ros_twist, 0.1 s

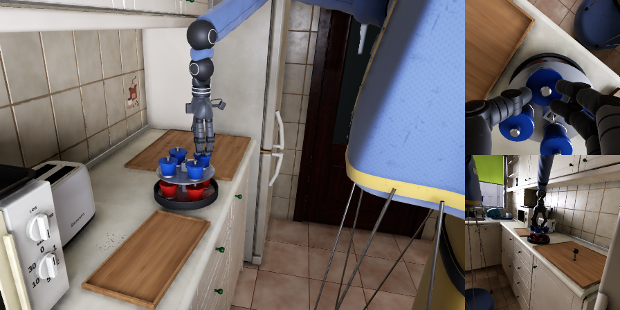R 649 -165 1061, 1 0 -100, -69 72 0, 29, tips 0 -26 176, 15 27 178, -15 22 177. Base. Camera 156 759 1462, 35 -86 -38, -92 -39 4

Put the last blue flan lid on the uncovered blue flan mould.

twist: {linear: {x: 0.000, y: 0.000, z: 0.000}, angular: {x: 0.00, y: 0.00, z: 0.00}}
gripper: {position: 0.053}
thumb: {thumb_x: 0.000, thumb_y: 0.000, thumb_z: 0.000}
index: {index_x: 0.000, index_y: -0.014, index_z: 0.002}
middle: {middle_x: 0.000, middle_y: 0.000, middle_z: 0.000}
cmd_vel: {linear: {x: 0.000, y: 0.000}, angular: {z: 0.00}}
